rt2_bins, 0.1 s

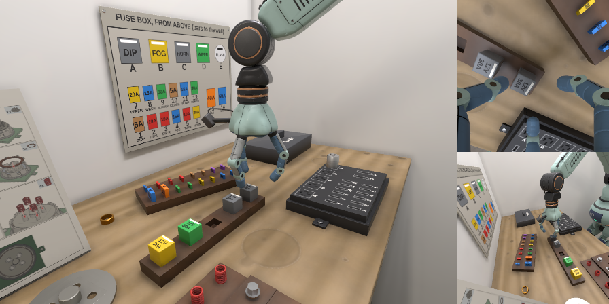R 532 248 71, 0 0 -100, 8 -100 0, 68, tips 0 -42 146, 36 21 146, -36 21 147. Base. Camera 228 626 282, 67 -67 -31, -72 -69 -4

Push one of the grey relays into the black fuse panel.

0 128 128 124 128 128 128 133 128 128 128 128 128 128 128 128 128 128 128 128
